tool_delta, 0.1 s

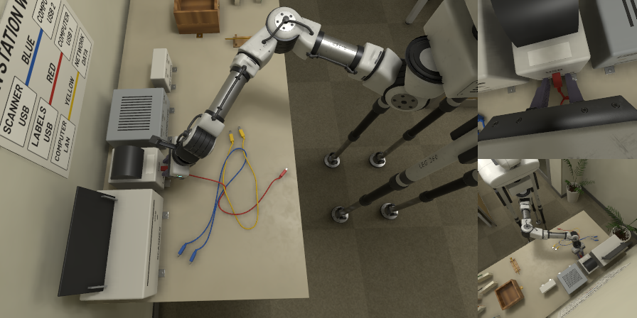R -236 826 281, -57 82 -1, -3 0 100, 31. Base. Camera 890, -2 94 35, 100 2 0

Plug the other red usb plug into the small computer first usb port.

R506500483500500500500
